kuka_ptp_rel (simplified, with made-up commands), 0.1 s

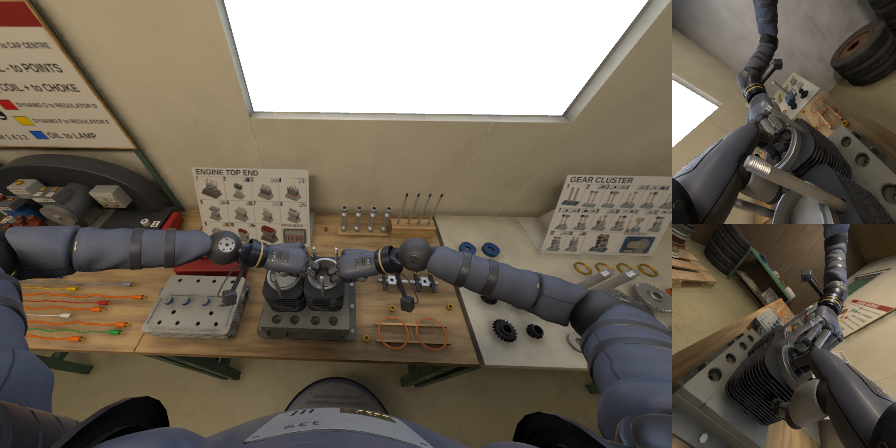R joints 47 43 -77 111 81 -34 -46, 415 -6 169, 19 30 -93, -8 95 29, 18, tips 15 30 124, 22 63 123, 7 63 126, -10 41 61, -22 40 54. L joints 81 56 -117 116 128 -14 -80, 413 89 193, 20 -31 -93, 3 95 -31, 14, tips 14 -34 123, 23 -65 125, 6 -62 125, -10 -42 59, -22 -41 53. Torso joints 814. Base. Head 2 49. Camera 127 1 741, 65 2 -76, 3 -100 0

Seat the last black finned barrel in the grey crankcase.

R: GRIP(29.9)
R: SET_index({index_x 0.4, index_y 3.0, index_z 0.5})
R: SET_little({little_x 0.5, little_y -1.0, little_z 1.2})
L: GRIP(11.8)
